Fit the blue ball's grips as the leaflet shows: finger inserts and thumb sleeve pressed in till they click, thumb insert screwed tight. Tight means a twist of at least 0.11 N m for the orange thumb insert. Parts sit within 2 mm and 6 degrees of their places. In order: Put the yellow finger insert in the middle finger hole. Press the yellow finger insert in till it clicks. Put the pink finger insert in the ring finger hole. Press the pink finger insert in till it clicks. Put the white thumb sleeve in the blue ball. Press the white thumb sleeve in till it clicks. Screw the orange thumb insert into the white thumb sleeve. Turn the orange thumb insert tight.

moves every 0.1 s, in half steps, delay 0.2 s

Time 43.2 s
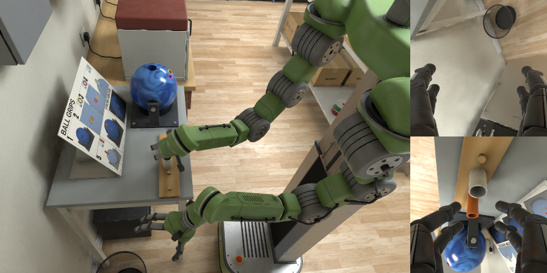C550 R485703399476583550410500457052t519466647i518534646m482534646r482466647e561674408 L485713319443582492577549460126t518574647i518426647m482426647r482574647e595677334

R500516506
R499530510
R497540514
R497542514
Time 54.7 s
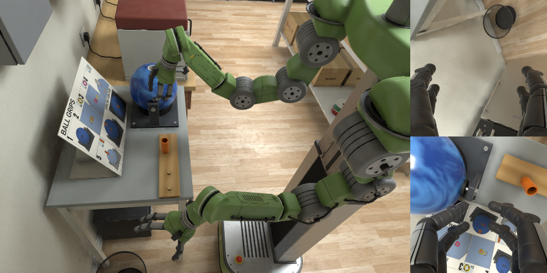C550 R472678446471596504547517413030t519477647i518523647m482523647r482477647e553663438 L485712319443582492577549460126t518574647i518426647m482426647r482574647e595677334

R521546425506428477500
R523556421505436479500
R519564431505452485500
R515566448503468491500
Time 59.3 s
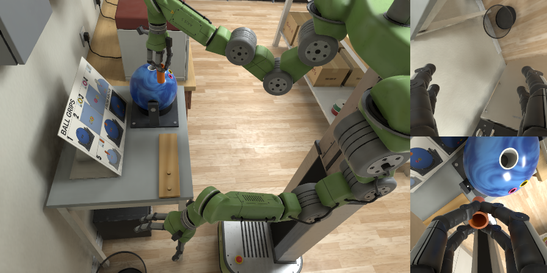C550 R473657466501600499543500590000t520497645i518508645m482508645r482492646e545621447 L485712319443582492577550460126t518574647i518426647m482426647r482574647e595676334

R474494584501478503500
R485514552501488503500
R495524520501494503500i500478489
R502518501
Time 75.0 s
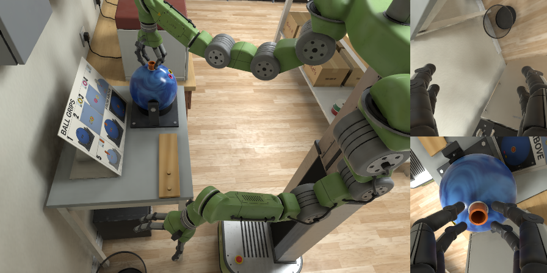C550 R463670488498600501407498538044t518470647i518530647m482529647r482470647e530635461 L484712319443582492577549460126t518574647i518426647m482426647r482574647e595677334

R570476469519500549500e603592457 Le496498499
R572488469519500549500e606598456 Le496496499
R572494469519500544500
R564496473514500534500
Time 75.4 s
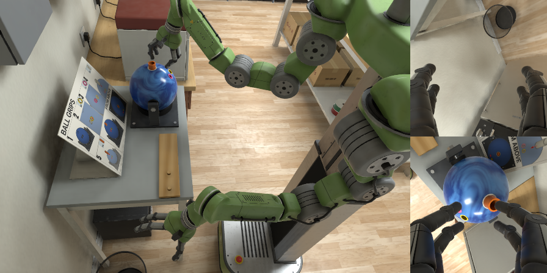C550 R476662483466593514414463535050t518467647i518533647m482533647r482467647e550650453 L485712319443582492577549460126t518574647i518426647m482426647r482574647e595677334

R547500480507500517500
R527502488502500505500
hold
hold
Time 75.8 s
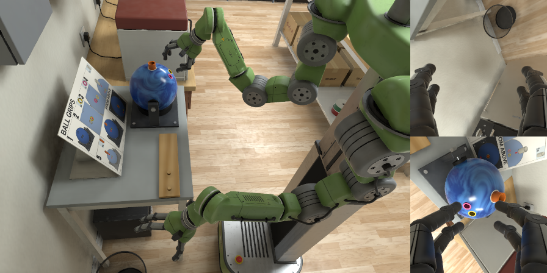C550 R487661478447582522424443531050t518467647i518533647m482533647r482467647e568666446 L485712319443582492577549460126t518574647i518426647m482426647r482574647e595677334

hold
hold
R504498499
hold
R504498501
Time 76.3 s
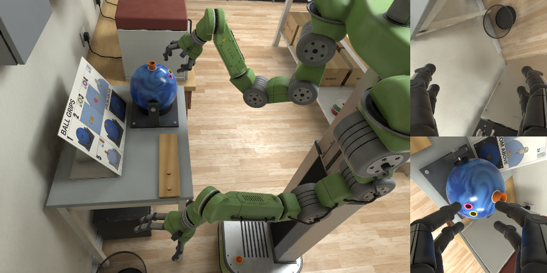C550 R488661477447582522424443531050t518467647i518533647m482533647r482467647e569667445 L485712319443582492577549460126t518574647i518426647m482426647r482574647e595677334

hold
R502500501
hold
hold
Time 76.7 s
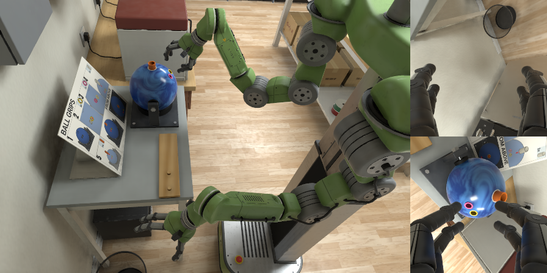C550 R488661478447582522424443531050t518467647i518533647m482533647r482467647e569667445 L485712319443582492577549460126t518574647i518426647m482426647r482574647e595677334

hold
hold
hold
hold
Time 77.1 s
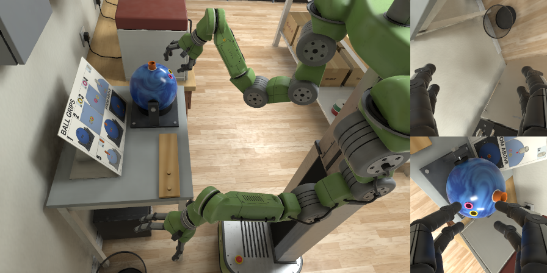C550 R488661478447582522424443531050t518467647i518533647m482533647r482467647e569667445 L485712319443582492577549460126t518574647i518426647m482426647r482574647e595677334

hold
hold
hold
hold
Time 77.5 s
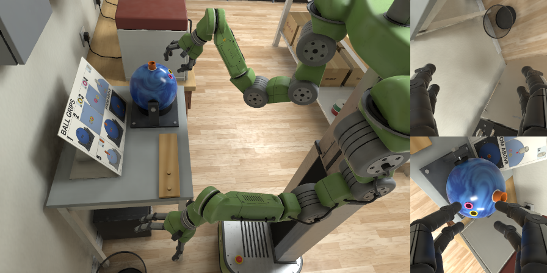C550 R488661478447582522424443531050t518467647i518533647m482533647r482467647e569667445 L485712319443582492577549460126t518574647i518426647m482426647r482574647e595677334

done
